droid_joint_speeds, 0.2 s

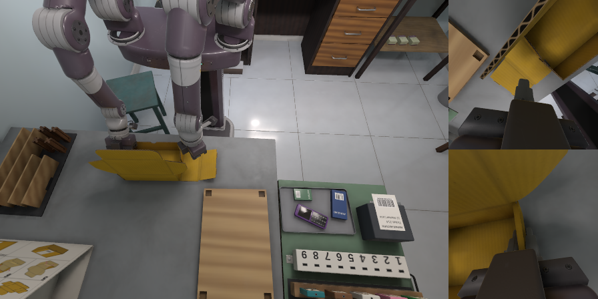R joints 3 33 74 76 -7 -40 0, 447 -192 27, 61 5 -79, 8 -100 0, 14. L joints -15 37 31 96 12 15 -47, 413 84 100, 1 -5 -100, -77 -63 3, 0. Torso joints 777. Base. Camera 730 231 799, -45 -6 -89, -10 99 -1

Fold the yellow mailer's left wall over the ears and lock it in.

[0.00, 0.00, 0.00, 0.00, 0.00, 0.00, 0.00, 0.89, 0.86, -0.28, 0.77, -0.31, 2.03, 0.01, -1.03, 1.00, 0.001, 0.000, 0.000, 0.00]
